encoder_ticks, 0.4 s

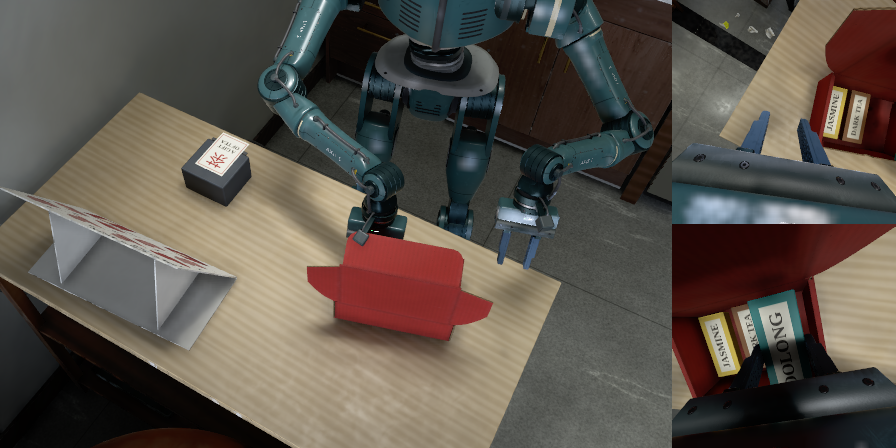R joints 68 13 -79 74 56 -82 58, 560 -34 112, 25 0 -97, 2 -100 1, 55. L joints 36 41 -36 110 39 -92 43, 513 241 160, 43 0 -90, 4 -100 2, 40. Torso joints 459. Base. Camera 1303 65 1314, -56 -13 -82, -25 97 1
2824,2198,1149,2887,2682,1116,2710,55,2463,2518,1634,3300,2494,1002,2534,40,459,0,0,2048

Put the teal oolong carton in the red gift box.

2787,2178,1137,2818,2657,1167,2687,50,2462,2518,1634,3301,2494,1001,2534,40,459,0,0,2048
